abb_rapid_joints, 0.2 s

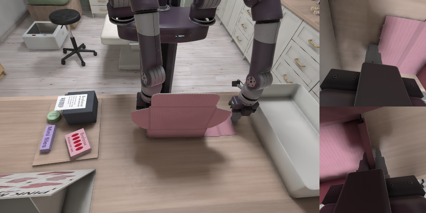R joints -16 57 7 93 -14 25 31, 473 -93 851, 1 -10 -99, -4 -99 10, 16. L joints 14 53 22 80 4 25 -19, 486 288 832, 1 -3 -100, -3 -100 3, 0. Torso joints 760. Base. Camera 927 -103 1446, -65 9 -76, 8 100 5
T_ROB_R: MoveAbsJ [-15.9,56.7,7.2,93.2,-13.8,24.7,30.6], vmax, fine, tool0;
T_ROB_R: g_MoveTo 15.7;
T_ROB_L: MoveAbsJ [13.7,53.2,21.7,79.8,3.5,25.3,-18.7], vmax, fine, tool0;
T_ROB_L: g_MoveTo 0.0;
Set_torso [760.0];
Set_base [0.0,0.0,0.0];

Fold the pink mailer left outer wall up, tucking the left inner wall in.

T_ROB_R: MoveAbsJ [-16.1,57.3,7.3,92.7,-15.1,25.3,32.0], vmax, fine, tool0;
T_ROB_R: g_MoveTo 9.8;
T_ROB_L: MoveAbsJ [13.7,53.3,22.0,79.9,7.2,25.4,-21.7], vmax, fine, tool0;
Set_base [0.1,-0.2,0.0];
